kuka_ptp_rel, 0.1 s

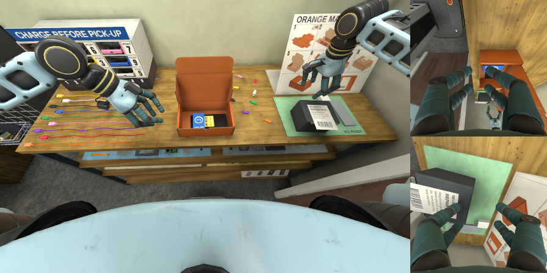R joints 101 61 -99 81 84 -94 8, 527 -429 976, 2 -19 -98, 98 19 -2, 59, tips 19 -38 131, 19 37 131, -19 37 131, -19 -37 131. L joints 83 72 -76 127 110 -73 -126, 384 148 1002, 1 -50 -86, 100 2 0, 22, tips 19 19 131, 19 -19 131, -19 -19 131, -19 19 131. Torso joints 669. Base. Camera 118 -2 1350, 48 -1 -88, -2 -100 0

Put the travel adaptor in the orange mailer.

R: PTP_REL {A1 -0.86, A2 -2.22, A3 0.36, A4 -7.45, A5 -0.33, A6 0.73, A7 -3.63}
R: GRIP(59.5)
L: GRIP(21.8)
